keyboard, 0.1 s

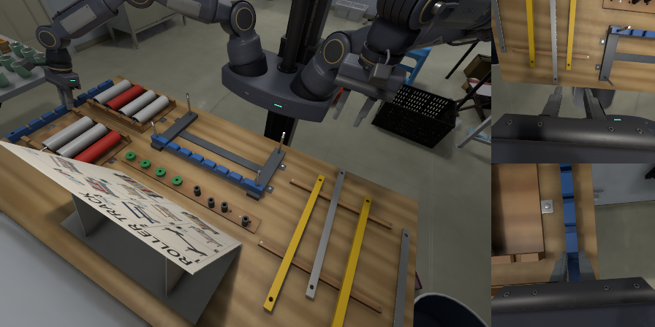R -616 552 688, -16 94 -30, -88 0 47, 18. L 250 311 401, 0 100 0, -88 0 48, 36. Camera 1372, 5 77 63, 100 -7 0

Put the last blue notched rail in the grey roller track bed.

R> d1 r7 x18
